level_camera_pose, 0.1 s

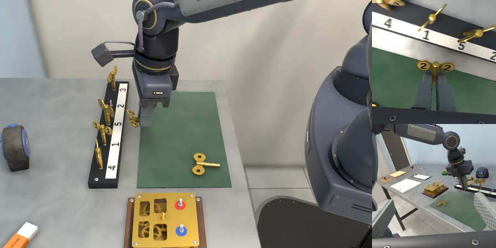R 263 270 778, -58 7 -81, -79 16 59, 110. L -59 447 533, -15 99 3, -25 -7 97, 6. Base. Camera 510, 3 65 76, 100 -5 0
R566567445442507419421516559110 L485612383485599503475493597006 B500500500

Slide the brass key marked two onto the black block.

L483611387469595500478493597000
